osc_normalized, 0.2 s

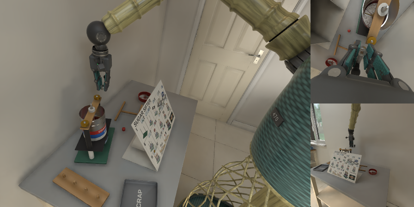R 838 -145 310, 1 0 -100, 97 26 0, 20. Base. Camera 488 408 720, 12 -78 -61, -96 -26 14

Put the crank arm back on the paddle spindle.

[-0.020, 0.303, 0.115, 0.003, 0.004, 0.013, 1.00, 0.000, 0.000, 0.000]
